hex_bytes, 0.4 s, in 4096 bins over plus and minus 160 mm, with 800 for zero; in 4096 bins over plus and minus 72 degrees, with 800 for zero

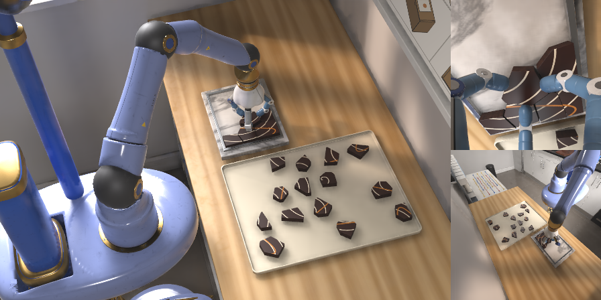R -47 1552 1397, 0 100 2, 81 1 -58, 41, tips 0 -31 133, 24 13 132, -24 14 132. Base. Camera 2428, -6 77 64, 100 8 0

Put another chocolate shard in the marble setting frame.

80083E832800800800CF5800800800800800800800800800800800800
